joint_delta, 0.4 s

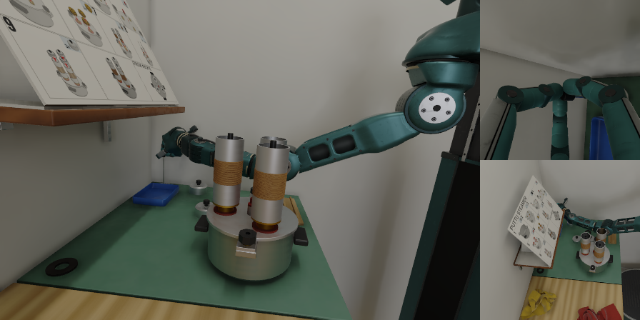R joints 18 54 42 -102 -26 -82, 785 -339 138, 63 -60 -48, -35 34 -88, 4, tips 0 -5 148, 11 6 151, -12 7 151. Torso joints 526. Base. Camera 469 569 341, 2 -97 -22, -100 -4 7

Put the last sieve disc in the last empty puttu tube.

R500500519538503458496t500502499i487492493m513492493 B500500500
